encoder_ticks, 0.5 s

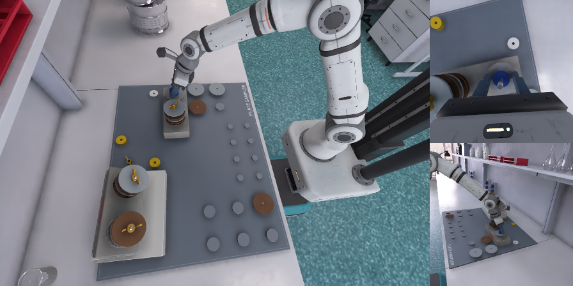R joints 26 32 95 12 32 -27, 651 -260 100, 37 -6 -93, -14 -99 0, 50. Torso joints 472. Base. Camera 618 296 710, -15 -44 -89, -99 13 10
2344,2416,3124,2185,2417,1740,50,472,0,0,2048

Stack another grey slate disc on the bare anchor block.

2392,2363,3155,2127,2530,1705,89,472,0,0,2048
